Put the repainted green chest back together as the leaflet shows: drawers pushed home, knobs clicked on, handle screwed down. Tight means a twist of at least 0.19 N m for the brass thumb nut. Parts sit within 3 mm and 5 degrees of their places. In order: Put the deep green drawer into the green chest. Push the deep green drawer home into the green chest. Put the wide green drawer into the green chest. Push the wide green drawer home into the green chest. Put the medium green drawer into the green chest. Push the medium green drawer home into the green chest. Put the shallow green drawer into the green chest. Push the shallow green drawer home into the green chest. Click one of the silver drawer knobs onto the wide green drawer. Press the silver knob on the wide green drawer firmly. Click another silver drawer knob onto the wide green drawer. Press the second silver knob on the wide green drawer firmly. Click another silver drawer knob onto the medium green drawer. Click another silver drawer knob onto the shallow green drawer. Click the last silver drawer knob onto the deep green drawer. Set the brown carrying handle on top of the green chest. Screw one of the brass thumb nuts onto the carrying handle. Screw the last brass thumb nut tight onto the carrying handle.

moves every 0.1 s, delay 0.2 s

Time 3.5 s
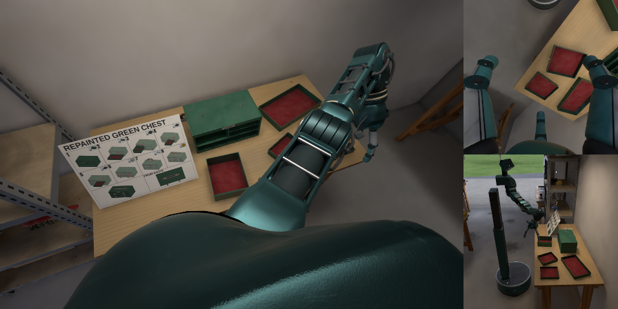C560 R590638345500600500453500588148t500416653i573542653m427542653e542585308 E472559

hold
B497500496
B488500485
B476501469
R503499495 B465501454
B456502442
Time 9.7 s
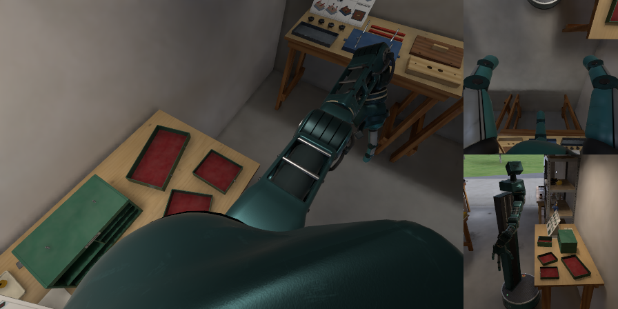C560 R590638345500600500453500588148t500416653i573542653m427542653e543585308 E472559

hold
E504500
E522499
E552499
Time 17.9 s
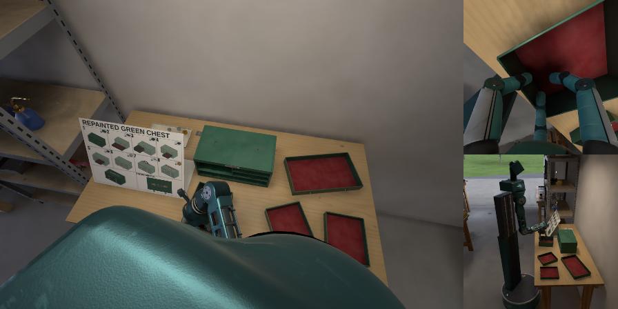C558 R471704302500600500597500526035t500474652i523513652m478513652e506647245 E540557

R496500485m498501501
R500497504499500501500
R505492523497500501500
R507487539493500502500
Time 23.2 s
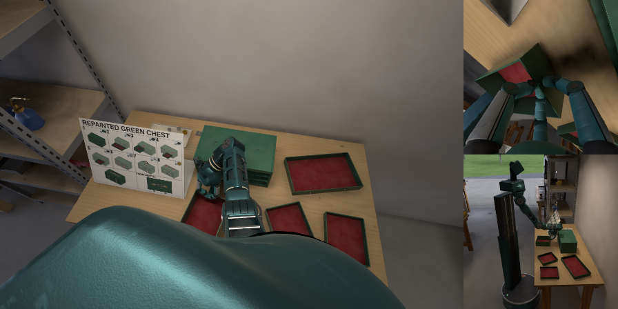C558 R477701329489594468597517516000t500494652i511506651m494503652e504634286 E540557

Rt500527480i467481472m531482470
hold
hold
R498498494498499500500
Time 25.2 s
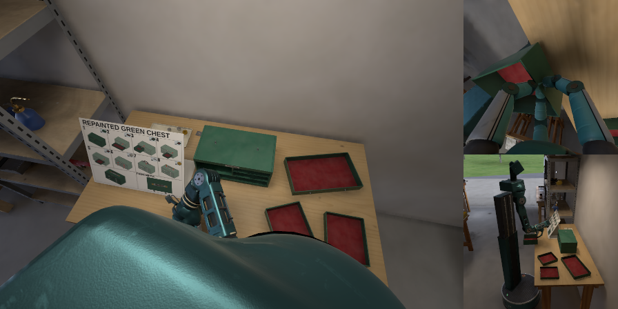C558 R464697290499593463591516538000t500495652i511506651m495503652e502646256 E540557

B509500500
B524500500
B539500501
B550500502
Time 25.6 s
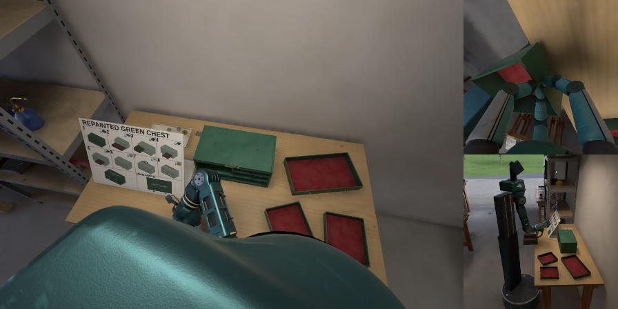C558 R464697290499593463591516537000t500495652i511506651m495503652e503646256 E540557

B555500502
B552500502
B543500502
B528500501
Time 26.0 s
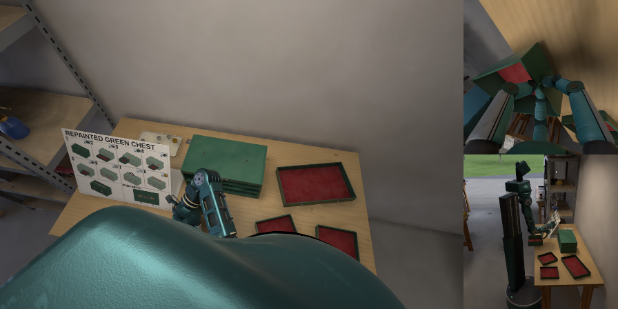C558 R463697290499593463591516537000t500495652i511506651m495503651e503646257 E540557

B512500501
B501500505
B498500514
B499500525
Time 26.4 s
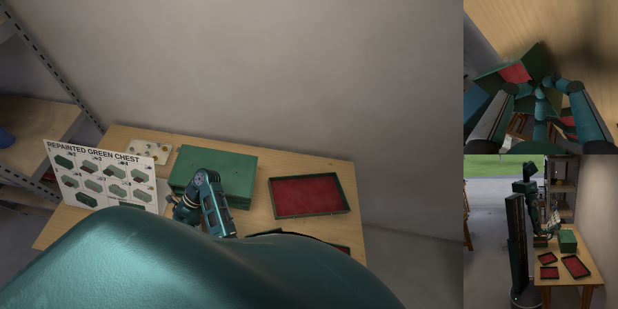C558 R463697289499593462591516537000t500495652i511506651m495503651e501646254 E540557

R501499501498499500500 B500500535
B501500544
B500500552
R499499499 B500500560
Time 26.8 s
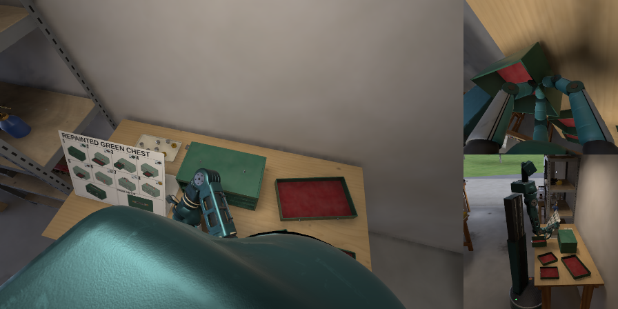C558 R464697290499593463591516538000t500495652i511506651m495503652e502646256 E540557

B500500567
B500500573
B500500578
B500500581
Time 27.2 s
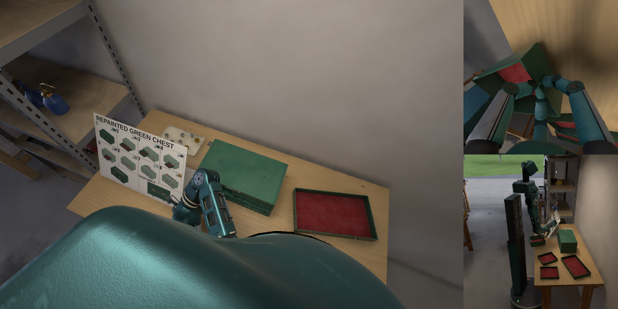C558 R464697290500593462591516538000t500495652i511506651m495503651e501646256 E540557

B500500583
R500498500 B500500583
B500500582
B500500580
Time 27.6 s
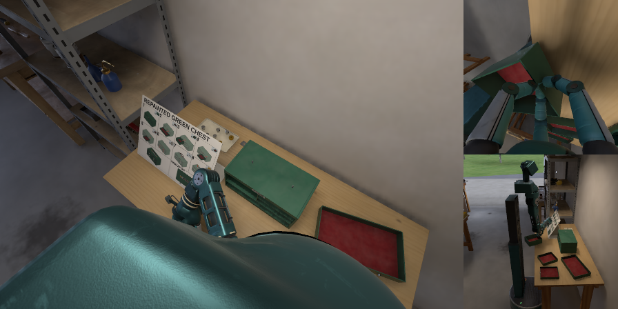C558 R463697290499593462591516538000t500495652i511506651m495503651e501646256 E540557

R500499500499500501500 B500500578
B501500573
B501500567
B500500560
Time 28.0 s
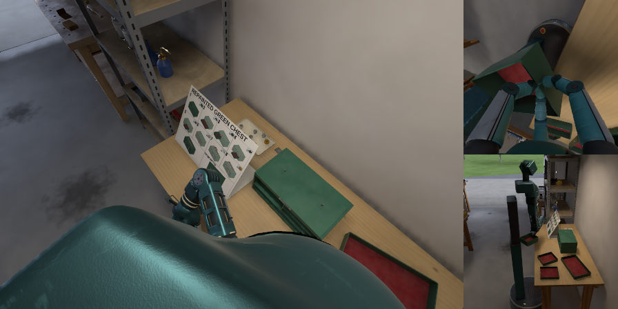C558 R464697290499593463591516538000t500495652i511506651m495503651e501646256 E540557

B500500553
B500500544
B500500535
R501498500 B500500525
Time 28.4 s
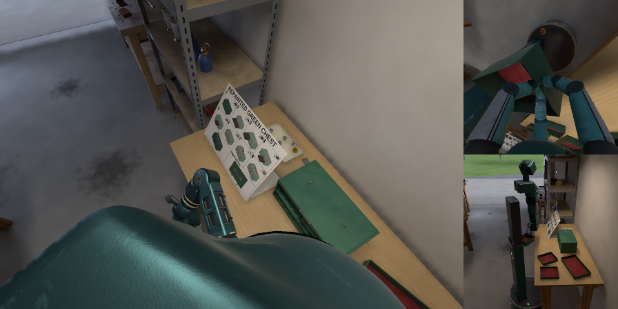C558 R464697290499593463591517538000t500495652i511506651m495503652e502646256 E540557

B500500515
R502499500 B498500506
R501499500 B489500500
B475500499
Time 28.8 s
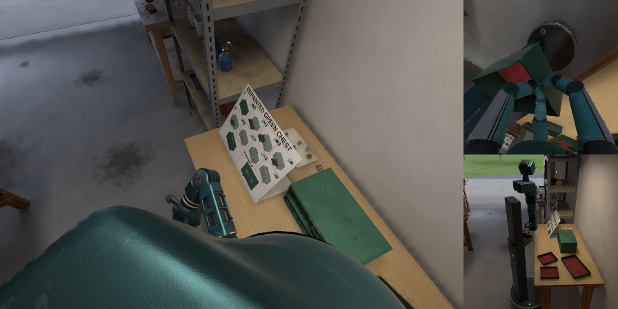C558 R464697290499593463591517538000t500495652i511506651m495503651e502646256 E540557

B460500498
R496498496499501499500 B449500498
B443500498
B443500499
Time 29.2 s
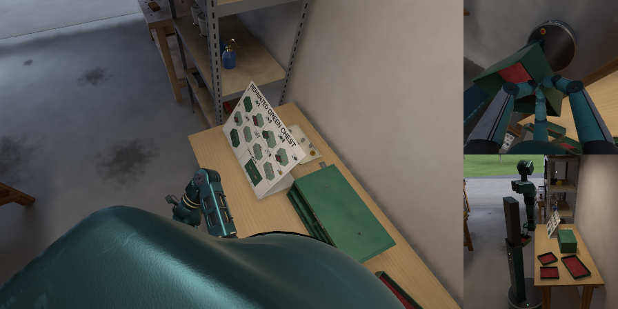C558 R463697289498592462591517538000t500495652i511506651m495503651e500646254 E540557

B448500499
R503499502 B458500499
B472500500
hold
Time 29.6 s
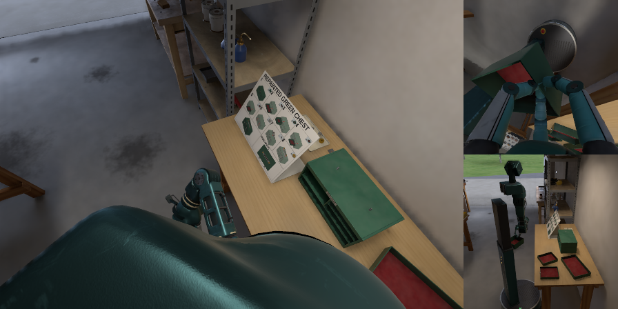C558 R464697291499593463591516537000t500495652i511506651m495503651e503646257 E540557

hold
hold
hold
hold
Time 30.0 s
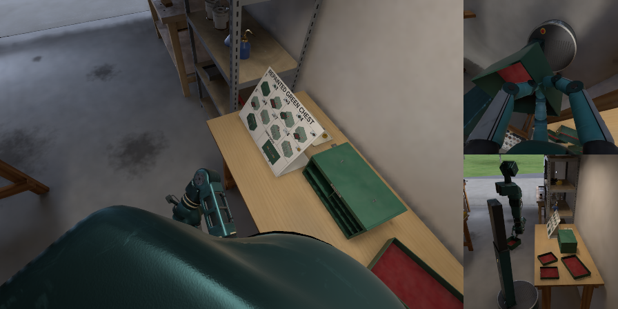C558 R464697290499593463591516537000t500495652i511506651m495503651e503646257 E540557

hold
E498500
E484500
E458500
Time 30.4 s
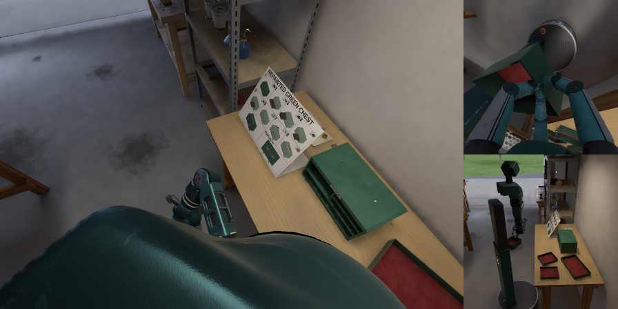C558 R464697290499593462591516537000t500495652i511506651m495503651e502646256 E540557

E424500
E392500
E368500
E355500
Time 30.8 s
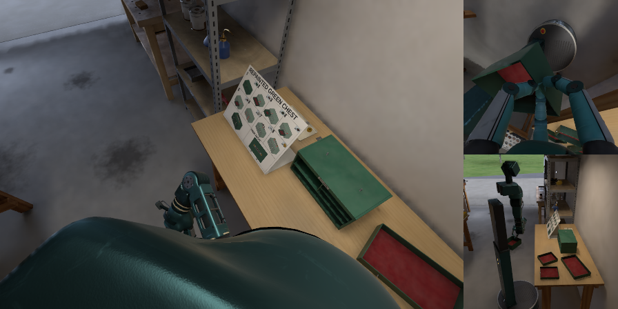C558 R456697284504593462585516550000t500495652i511506651m495503651e498646255 E532557

Rt500526480m530483470 E353500
Rt500525480 E364500
Rt500524480m529483470 E387500
Rm528484471 E420500
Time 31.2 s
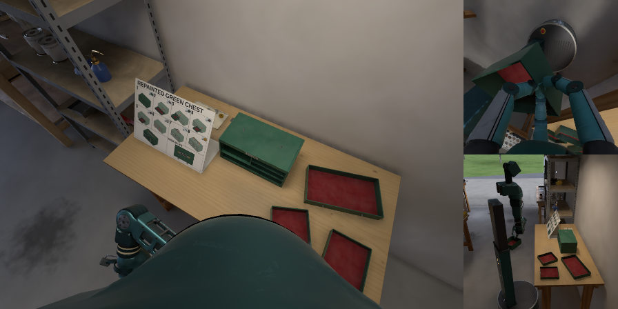C558 R433697252524593471544516588000t500495652i511506651m495503651e485646251 E499557

Rt500523481
Rm527484472
Rt500522482i468482473m527485473
Rt500521482m526485473
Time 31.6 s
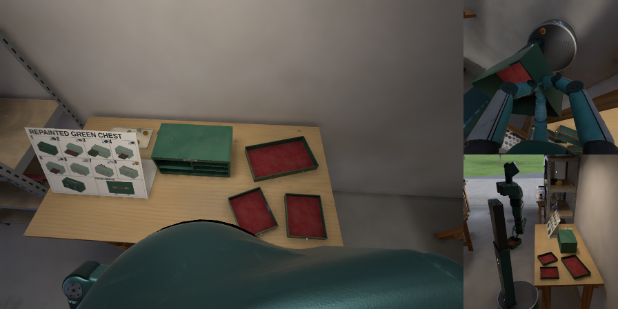C558 R430697224533593483506516598000t500494650i510506651m495503650e478646243 E476557

hold
Rt500520483m525486474
hold
R498500500500499499500t500521484
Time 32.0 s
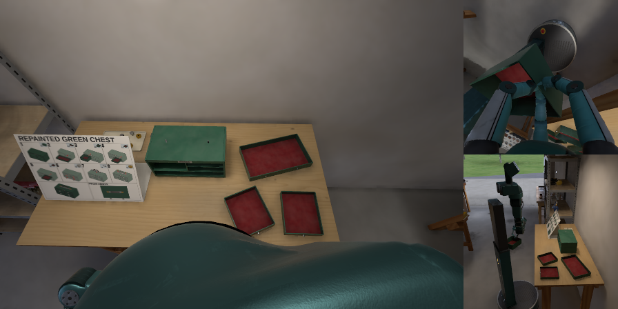C558 R430697222534593483504516599000t500494649i510506651m495503649e477646243 E474557

R492503501500497498500t500522485m526485475
R484507503500494498500t500523485m527484475
R474512504500490498500m528484475
R468514505501485499500t500524484
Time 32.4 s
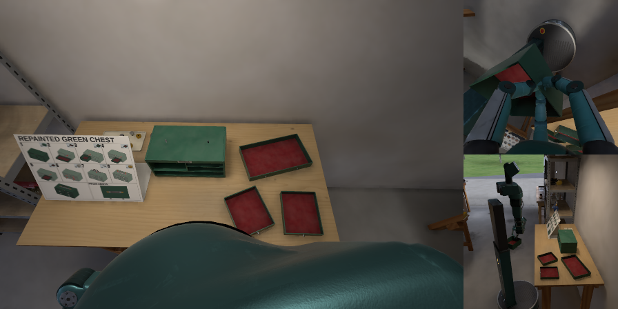C558 R429698222534593485502516599000t500494648i510506651m495503649e475645243 E474557

R466513506502481500500m529483474
R468510506502478502500t500525483
R472506506503477503500m530483473
R476502506503477503500
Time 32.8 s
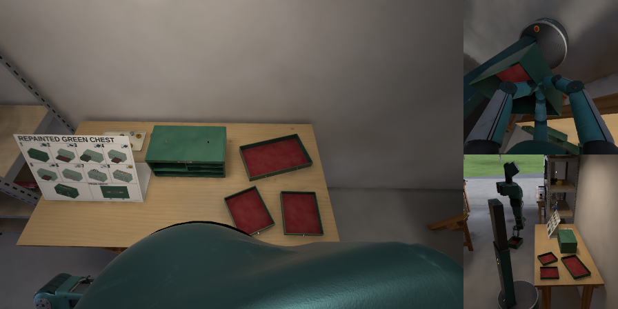C558 R416704225537593496478513597000t500494650i511506651m494503650e452636242 E474557

R480499506503478503500t500526483
R482497507503477503500
R485497507503477502500m531482472
R486495507503477501500t500526482
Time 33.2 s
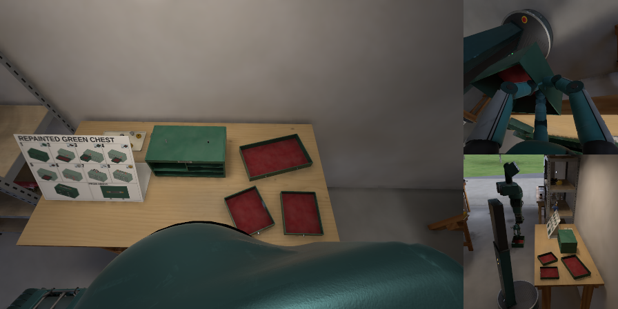C558 R405706228530595511447507584000t500495651i511506651m494503650e438627239 E474557

R488494507503477501500
R488494508503477501500
R490494509503477500500
R490493510504477500500
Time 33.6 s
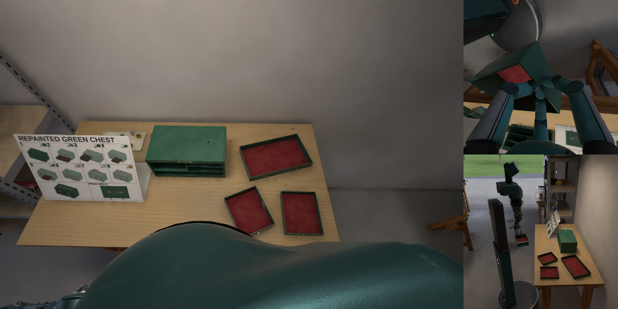C558 R399705231522595522424503565000t500495651i511506651m494503651e432620235 E474557

R492493511504477499500
R492493512504477498500
R493494513505477498500e502499493
R492494515506478498500e506504494
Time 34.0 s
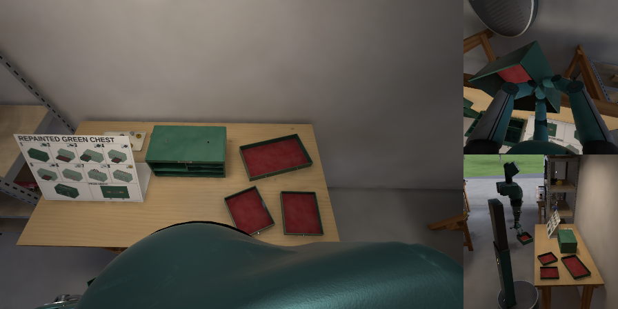C558 R394703236512594531407500536000t500495651i511506651m494503651e427614232 E474557

R495496518507478497500e505505495
R495497523507478496500i467481472m532482470e506504497
R497499527507477495500e508508499
R498500530508477495500e512514502
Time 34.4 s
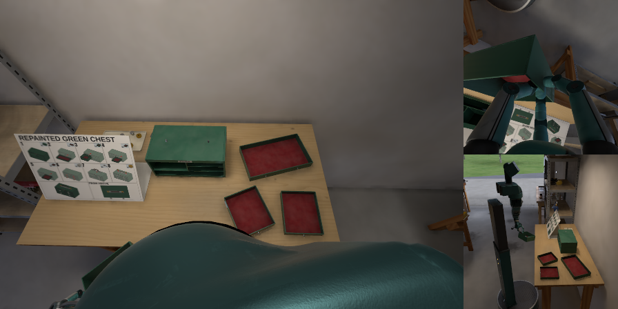C558 R390701241501592538400500503000t500496651i511507651m494504651e427614230 E474557

R499500531508477495500e516518503
R499501530507477495500
R501502529506477495500
R506501529504478495500t500526481i469482473
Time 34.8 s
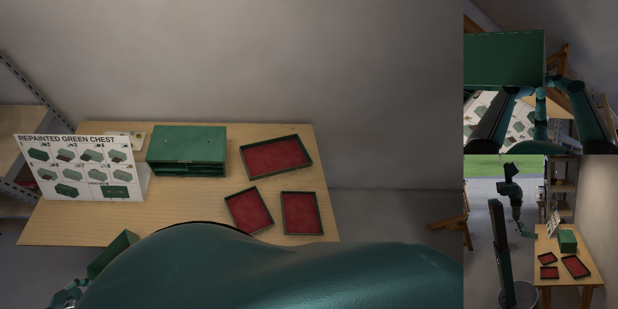C558 R387701253492589545406508468000t500496651i510506651m494504651e433621231 E474557

R517498532503481496500
R526495533502485497500
R534492534502490498500
R538488532502494500500
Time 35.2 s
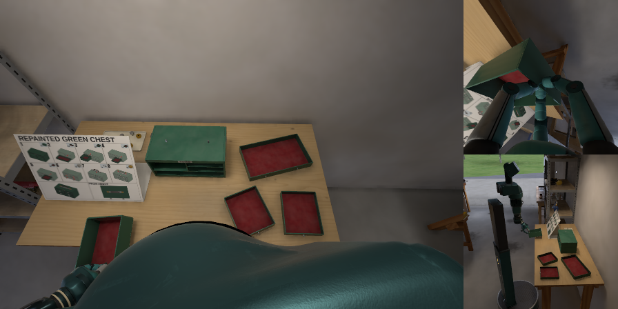C558 R391702266484588544420515441000t500495652i510506651m495503651e452636238 E474557

R540486529
R540484527503500502500
R540483526504503502500
R540483526503506502500
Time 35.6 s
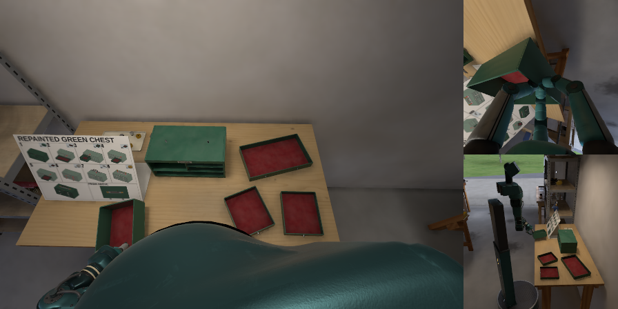C558 R407697279481588543425516435000t500495651i510506651m494503651e472645242 E474557

R540484527503508502500
R539486529502509502500
R535490533500510500500
R529494537498510498500
